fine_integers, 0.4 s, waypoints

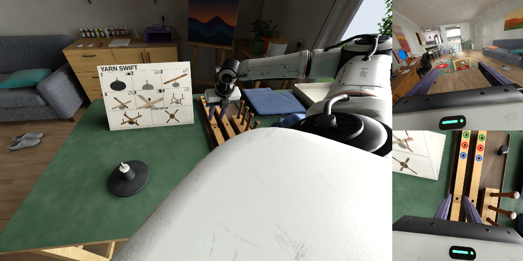R 364 -580 87, 22 -22 -95, -70 -71 0, 40. L 2 657 388, 90 42 -7, 42 -91 0, 128. Base. Head -55 44. Camera 117 -67 538, 41 -59 -69, -82 -57 0
36382,-57964,8673,27674,-11354,4421,4006,165,65707,38798,-20536,-4547,-19106,12800,0,0,0,-9602,7673

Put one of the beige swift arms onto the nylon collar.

36351,-57948,2553,27674,-11342,4423,4006,148,65703,38803,-20536,-4545,-19103,12800,1,-2,-5,-9583,7674
